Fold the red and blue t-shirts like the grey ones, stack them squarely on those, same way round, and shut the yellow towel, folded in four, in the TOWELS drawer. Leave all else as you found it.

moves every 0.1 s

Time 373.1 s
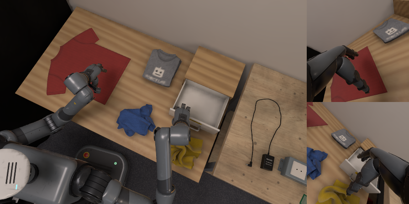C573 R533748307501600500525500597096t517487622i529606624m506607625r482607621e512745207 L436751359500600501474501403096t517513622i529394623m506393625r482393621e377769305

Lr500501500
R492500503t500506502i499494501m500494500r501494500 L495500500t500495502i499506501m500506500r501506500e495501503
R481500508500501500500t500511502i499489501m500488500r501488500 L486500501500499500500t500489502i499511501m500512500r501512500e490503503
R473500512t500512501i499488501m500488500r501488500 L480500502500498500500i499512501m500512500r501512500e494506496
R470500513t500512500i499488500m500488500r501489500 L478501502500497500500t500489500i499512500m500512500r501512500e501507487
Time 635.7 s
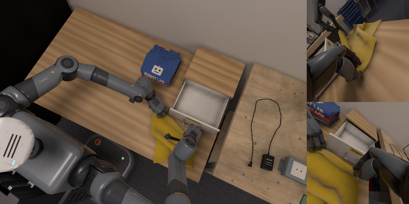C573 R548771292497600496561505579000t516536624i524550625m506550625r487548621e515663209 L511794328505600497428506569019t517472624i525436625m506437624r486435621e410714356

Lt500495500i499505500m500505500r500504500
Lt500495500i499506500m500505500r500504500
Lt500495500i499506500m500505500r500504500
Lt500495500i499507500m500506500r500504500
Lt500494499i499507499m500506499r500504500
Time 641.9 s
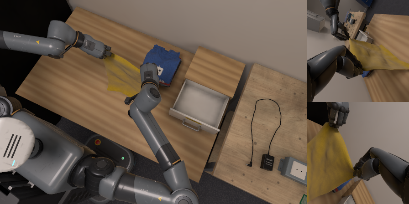C573 R499714350517592534486468594000t516537624i524551625m506550625r487548621e530687228 L448714377522589540411502545002t517464624i524448625m506444626r487452621e328666359

R470485529508502498500 L468485527504497498500
R470486528508502498500 L469486526504496498500
R472487527507502498500e500517548 L470486525503497498500
R474488526506502498500e497510545 L472487525503497498500
R476489526506502499500 L475489524503497498500
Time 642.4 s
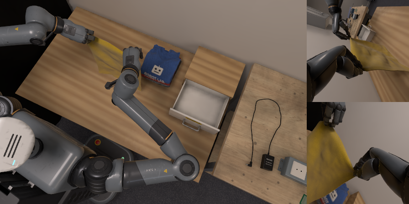C573 R484706366522587545488457589000t516537624i524551625m506550626r487548621e532699255 L431706392524585547408504540002t516464624i524448625m506444626r487452621e316667348

R478490525506502499500 L477490523503497498500
R481492524506502499500 L480491523503497498500
R483493523505502499500 L482492522502498498500
R486493523504503501500m500489494 L484492522
R488493524503505503500 L486493523501499500500
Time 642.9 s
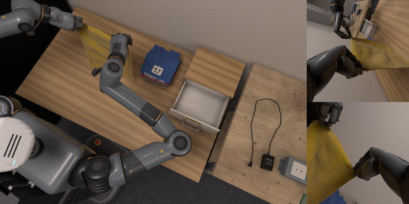C573 R473700379524582552493448585000t516537624i524551625m506550626r487548621e526703274 L420701404525582551407506537002t516464624i524448625m506444626r487452621e312667343

R489494524502505503500 L488494524
R490495523502505503500 L490494524
R492495523502505503500 L492494523
R493495523502505503500 L493495523
R494496522501505503500e487494519 L493496523
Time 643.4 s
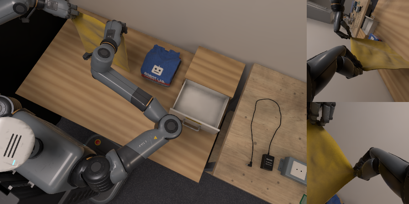C573 R468698391525582552503446584000t516537624i524551625m506550626r487548621e518702289 L415698416525582552407505536002t516464624i524448625m506444626r487452621e314667347

R493496522501504503500 L493496523
R495497516502503502500 L495497517
R498499506 L498498507
hold
R501499498500500500500
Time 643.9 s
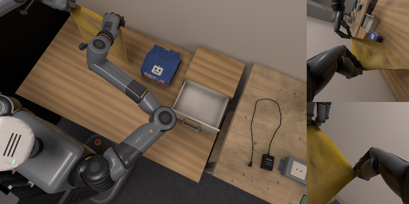C573 R465696399525582552510444582000t516537624i524551625m506550626r487548621e514701295 L412697424525582552407505536002t516464624i524448625m506444626r487452621e317667349

hold
hold
hold
hold
hold
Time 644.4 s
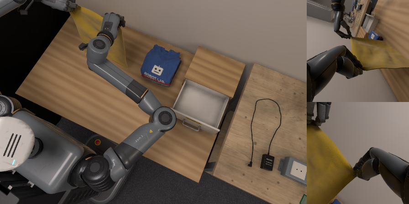C573 R466696399525582552510445583000t516537624i524551625m506550626r487548621e514701295 L412696424524582552407505536002t516464624i524448625m506444626r487452621e317667349

hold
hold
hold
hold
hold
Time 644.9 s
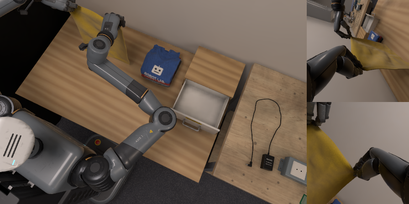C573 R466696399525582552510445583000t516537624i524551625m506550626r487548621e514701295 L412696424524582552407505536002t516465624i524448625m506444626r487452621e317667349

hold
hold
hold
hold
hold
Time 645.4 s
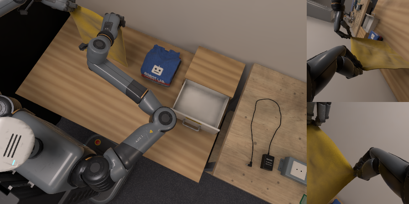C573 R466696399525582552510445583000t516537624i524551625m506550626r487548621e514701295 L412696424524582552407505536002t516465624i524448625m506444626r487452621e317667349

hold
hold
hold
hold
hold
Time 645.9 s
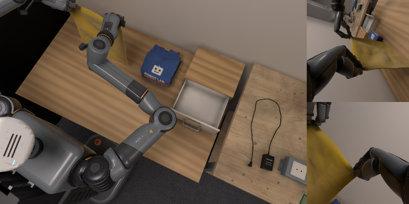C573 R466696399525582552510445583000t516537624i524551625m506550626r487548621e514701295 L413696424524582552407505536002t516465624i524448625m506444626r487452621e317667349

hold
hold
hold
hold
hold
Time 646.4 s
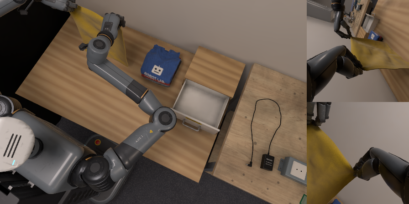C573 R466696399525582552510445583000t516537624i524551625m506550626r487548621e514701295 L413696424524582552407505536002t516465624i524448625m506444626r487452621e317667349

hold
hold
hold
hold
hold
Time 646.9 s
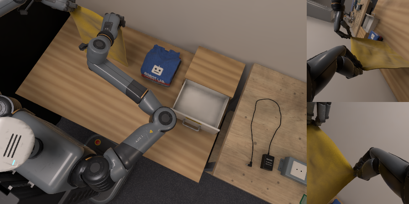C573 R466696399525582552510445583000t516537624i524551625m506550626r487548621e514701295 L413696424524582552407505536002t516465624i524448625m506444626r487452621e317667349

hold
hold
hold
hold
hold
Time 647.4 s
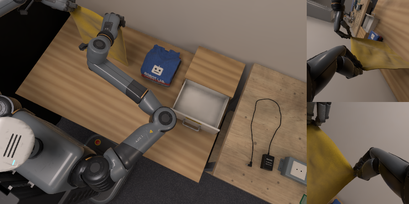C573 R466696399525582552510445583000t516537624i524551625m506550626r487548621e514701295 L413696424524582552407505536002t516465624i524448625m506444626r487452621e317667349

hold
hold
R500506499 L500506500499500500500
R500513499499500501500 L499513499
R500516499498500501500 L499516499498500501500
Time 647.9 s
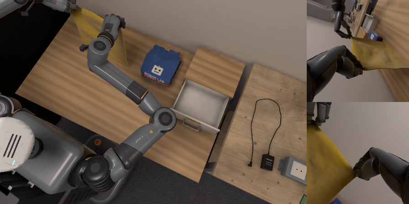C573 R466699399524582551511445583000t516537624i524551625m506550626r487548621e514702294 L412699424525582551407505536002t516465624i524448625m506444626r487452621e317668349

R500515499498500501500 L499515499
R499514497498500501500 L499514498498500501500
R498513495498500501500 L497513495498500501500
R497513491497500501500 L495513491497500502500
R495513486497500501500 L493513487497500502500
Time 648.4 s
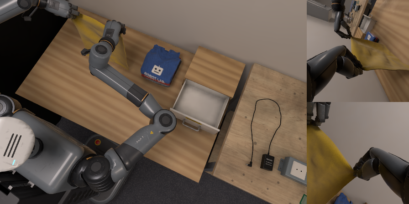C573 R465707397522585548512449585000t516537624i524551625m506550626r487548621e514706293 L411707422523585547407505536002t516465624i524448625m506444626r487452621e316668349

R493512483496500502500e504502495 L492513484496500502500
R492512483495500502500 L491512482496500502500
R492512482495500502500 L491512481495500503500
R492514481495500502500 L491513481495501503500
R492515481494500503500 L491514481495501503500
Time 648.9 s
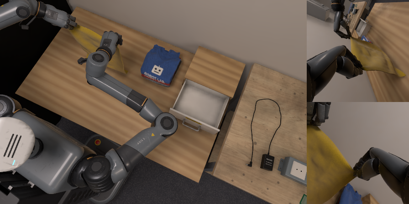C573 R460714387519589541513456589000t516537624i524551625m506550626r487548621e516709290 L407715412519589540407503537002t516465624i524448625m506444626r487452621e312669344

R491516480493500503500 L490516481494501503500
R491517481494500503500 L491518481493501504500
R491519482494500503500 L491518482493501504500
R492520482493500503500 L491519482494502503500
R491520482493500503500 L491520482494502503500
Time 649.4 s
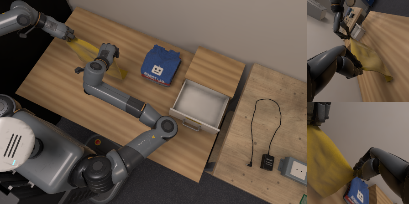C573 R456724377514594531515467593000t516537624i524551625m506550626r487548621e516714288 L402723402515594531408502538002t516465624i524448625m506444626r487452621e309669340

R492519482493500503500e501505496 L491520482494501504500
R492519482494500503500 L491519483494501504500
R493519483494500502500 L492518483494501503500
R492518484494500502500 L493517484495501503500
R492516485495500502500 L493516485495501503500
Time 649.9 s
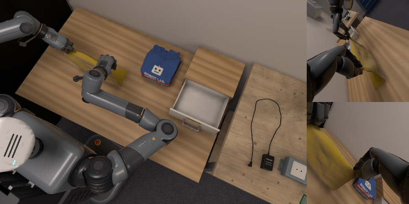C573 R450736366509598519517480596000t516537624i524551625m506550625r487548621e516718285 L397735392509598519409501540002t516464624i524448625m506444626r487452621e308669338

R493515485495500502500 L492516485495501502500
R494515486495500502500 L493515486496500502500
R494514487496500502500 L494513487496500502500
R495513488496500502500 L494512488496501502500
R496512489496500502500 L495512489497501502500
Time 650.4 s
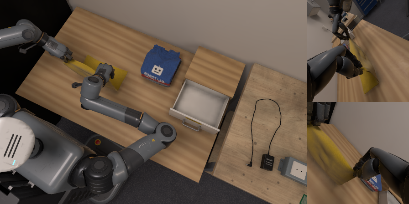C573 R447744359505599511518488598000t516537624i524551625m506550625r487548621e515723283 L393744384506599511409501542002t516464624i524448625m506444626r487452621e307670337

R496511490497500501500 L495512490497501502500
R496511491497500501500 L495510491497500502500
R495510491497500501500 L496509491497500501500
R496509492497500501500 L496509492497500501500
R498505495 L497506495
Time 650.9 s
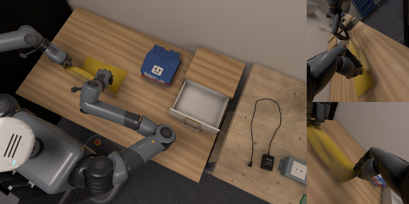C573 R444749354503600505518494598000t516537624i524551625m506550625r487548621e515726281 L391749379503600505409501542002t516464624i524448625m506444626r487452621e306670336

hold
R500500499
hold
hold
hold
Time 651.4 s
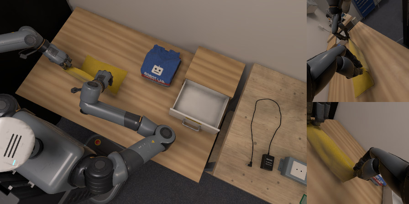C573 R444750353503600505518495598000t516537624i524551625m506550625r487548621e515726281 L391750378503600505409500542002t516464624i524448625m506444626r487452621e306670336

R501500501 L501500501
R503503505500501501500 L503502506500501501500
R505505510500502501500 L505504511499502501500
R506507514500502500500 L506506514499502501500
R506507515500503500500 L506508515499502501500
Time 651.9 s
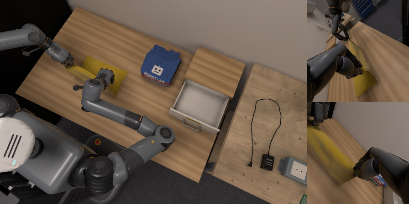C573 R446752357502600505520495598000t516537624i524551625m506550625r487548621e514727281 L393752382502600504410500544002t516465624i524448625m506444626r487452621e309671341

R506508515500503500500 L507509516499502500500
R507509515501503500500 L508509517499503500500
R508511516501504501500 L508511518499503501500
R509513518500505501500 L508513519499503501500
R508515519500505500500 L509515520499503501500
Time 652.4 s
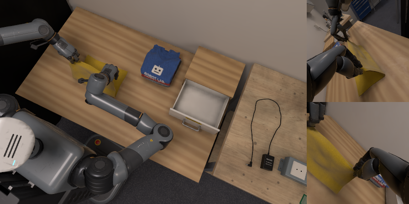C573 R449757365502600505527495596000t516537624i524551625m506550625r487548621e512728283 L396757391501600501412500548002t516465624i524448625m506444626r487452621e316676352

R508517519500506500500 L509516520499504501500
R508519519500507501500e493502507 L509518520500504500500
R509521519499507501500 L508520520500505500500
R509522519499507500500 L508522520501505500500
R508524519499508500500 L508524519501505500500e522515516
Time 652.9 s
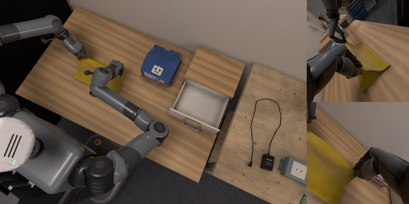C573 R454769377501600502539497592000t515536624i524551625m506550625r487548621e507730287 L402768403500600500417500556002t517465624i524448625m506444626r487452621e327684363

R507524517499508501500 L508524517500504500500e523515515
R507523515500507501500 L507522516500504500500e521516512
R507522513500506500500 L506521515500504499500e520518511
R506520512500506500500 L506520513500503498500e518516509
R505518512500506500500 L505519512500502498500
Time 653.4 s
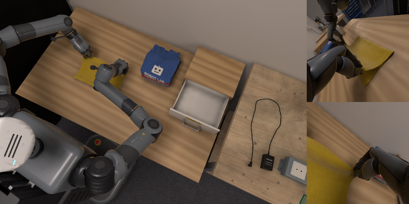C573 R458781385501600501551499586000t515536624i524551625m506550625r487548621e501733291 L405781412502600499422502562002t517465624i524448625m506444626r487452621e339693370

R504518510500505500500 L504518511499502499500
R503517508500505500500 L504516509499502499500
R504516507500505500500 L504515508500502499500
R503514507500504501500 L504513507500502499500
R502512506500503501500 L502513506
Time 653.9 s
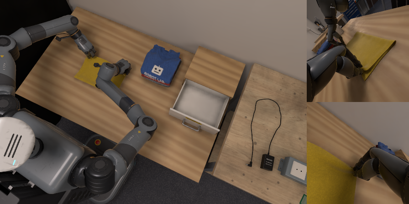C573 R460790390500600500559500581000t515536624i524551625m506550625r487548621e495736293 L407789417503600497424505565002t517464624i524448625m506444626r487452621e348702372

R502507503 L501508504
hold
hold
hold
hold
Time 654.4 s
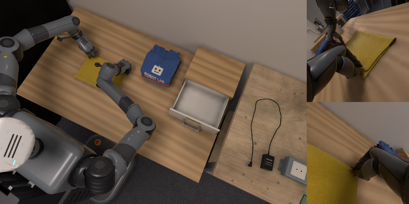C573 R461792391500600500560500580000t515536624i524550625m506550625r487548621e494736294 L408791418504600497425505565002t517464624i524448625m506444626r487452621e350704372

R500501500 L500501500
R499502500 L499502499500499500500
R499502499 L498502498500498500500
R500502499 L498502498500497500500
hold
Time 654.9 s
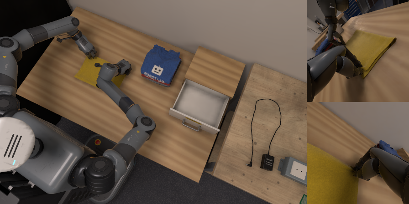C573 R460793391500600500560500580000t515537624i524550625m506550625r487548621e494737294 L407792417504600497423505563002t517464624i524448625m506444626r487452621e349704372

R500501500
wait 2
Lt504468486
R501500501t504522491i499491496m500497497r500506501 L499500500500499500500t502478491i499509496m500506496r500495501
Rt502502497i501506500m500511500r499510501 L498500500500498500500t501497497i501494499m500495498r499490501
R501500501t502489500i502517500m500514500r498519501 L498500501500498500500t500511499i501485500m500487498r498478502
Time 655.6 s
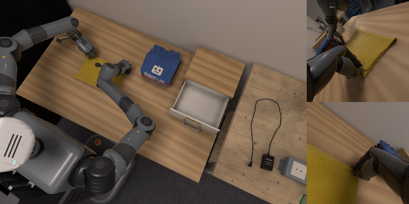C573 R461793391500600500560500580000t515537623i524553625m506553625r487553621e494736294 L407792417504600497421505562004t517464624i524446626m506442625r487447621e348703372

R501499501t502485500i502518499m500518500 L498500501500498500500t500514500i501484500m500488499r498483501
R501499502t501484500i501515499m500512499r499508499 L498499501500498499500t500514500i501486499m500490500r499490499
R502499502t500493500i501506500r499506499 L499499501500498499500t500506500i501494499m500496500r500496498
Rt500499500i500501500 L499499500500498500500t500501500m500499500
R501499501 L499500500i500501500m500501500r500499500
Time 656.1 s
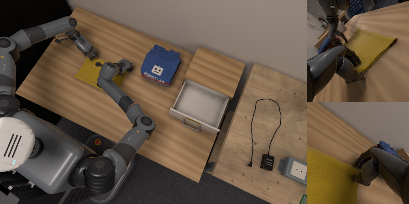C573 R461793392500600500560500580032t517522623i526571625m506570624r485568621e494736294 L406792418505600497419506559032t517478623i526429624m506429624r485430621e346703372

R501498501 L498499501500498500500
R500493500500497500500 L498498501
R499487500500493500500e509492500 L499496500500499500500
R498485500500491500500e511490500 L499495500500499500500
R497485499500491500500 L499495500500498500500
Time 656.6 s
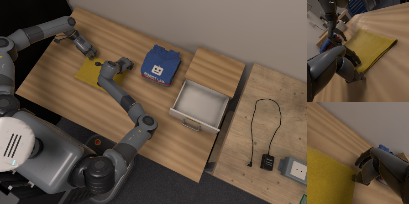C573 R461788392500600500553500585031t517523623i526570624m506571624r485571621e497733294 L405791418505600497418506556030t517477623i526430624m506430624r485430621e345702371

R496486499500490500500 L500496500500498500500
R496489499500489500500 L499496501
R494491499500489500500 L499497501500499500500
R492492498499489500500 L500498500
R488493497499487500500 L500499500500499500500
